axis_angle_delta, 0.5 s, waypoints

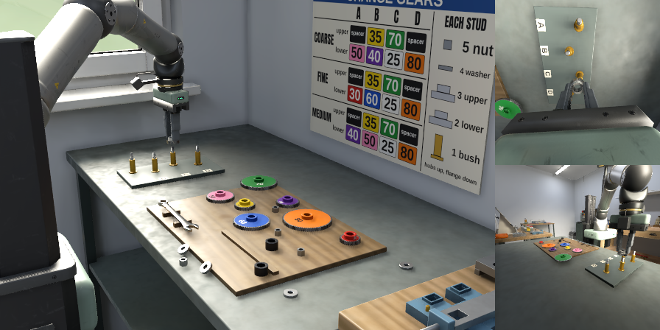R 524 -479 97, 0 0 -100, 100 10 0, 21. Base. Camera -875 55 506, 84 -45 -32, -48 -88 -1

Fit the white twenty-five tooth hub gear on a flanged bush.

position: 0.6 0.0 -0.3; rotation: 0.95 -0.30 -0.02 0.3; gripper: 0.0
base: 0.0 0.0 0.0
